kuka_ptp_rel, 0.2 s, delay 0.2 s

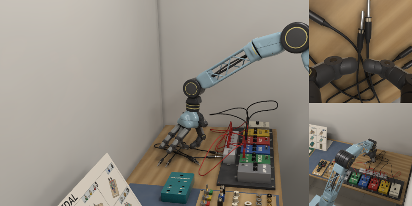R joints 16 34 16 89 -4 53 -55, 802 -44 45, 8 9 -99, 59 80 12, 7, tips 0 -16 158, 30 125 157, 0 14 160, -30 125 157. Torso joints 321. Base. Camera 241 1500 722, 41 -87 -27, -91 -41 -5

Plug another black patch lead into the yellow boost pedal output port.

PTP_REL {A1 -0.03, A2 0.05, A3 -0.01, A4 0.04, A5 -0.01, A6 -0.07, A7 0.02}
GRIP(6.1)
